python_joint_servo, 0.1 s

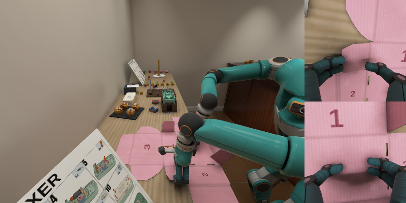R joints 97 35 -76 87 -114 83 -16, 561 -32 6, 26 -6 -96, 1 -100 7, 50, tips 0 -34 130, 12 33 132, -12 33 132. L joints 91 44 -61 61 -99 79 -54, 653 162 23, 11 -14 -98, 0 -99 14, 43, tips 0 29 130, 12 -29 130, -12 -33 134. Torso joints 420. Base. Camera 724 537 479, 4 -91 -40, -100 -3 -3
right.servo_j([1.696, 0.612, -1.324, 1.521, -1.995, 1.449, -0.282])
right.gripper.move(0.050)
right.move_thumb(0.000, -0.034, 0.130)
right.move_index(0.012, 0.033, 0.132)
right.move_middle(-0.012, 0.033, 0.132)
left.servo_j([1.597, 0.761, -1.066, 1.071, -1.722, 1.387, -0.947])
left.gripper.move(0.043)
left.move_thumb(0.000, 0.029, 0.130)
left.move_index(0.012, -0.029, 0.130)
left.move_middle(-0.012, -0.033, 0.134)
torso.move(0.420)
base.move(0.000, 0.000, 0.000)

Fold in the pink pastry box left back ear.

right.servo_j([1.680, 0.606, -1.334, 1.510, -2.009, 1.427, -0.284])
right.gripper.move(0.058)
right.move_thumb(0.000, -0.041, 0.134)
right.move_middle(-0.012, 0.036, 0.136)
left.servo_j([1.626, 0.752, -1.062, 1.068, -1.713, 1.412, -0.932])
left.gripper.move(0.029)
left.move_index(0.012, -0.028, 0.130)
left.move_middle(-0.012, -0.027, 0.132)
